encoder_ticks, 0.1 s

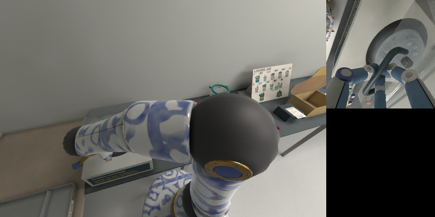R joints -58 1 0 124 -31 46 78, 344 271 258, 42 -2 -91, 91 0 42, 0, tips 0 -11 146, 5 1 145, -5 2 144. Torso joints 584. Base. Camera 20 129 770, 67 -20 -71, -28 -96 0
1391,2054,2044,3461,1700,2575,2930,0,0,-11,146,5,1,145,-5,2,144,584,0,0,2048

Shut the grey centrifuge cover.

1392,2071,2050,3490,1716,2540,2940,7,0,2,137,-15,-9,131,13,-8,131,584,0,0,2048
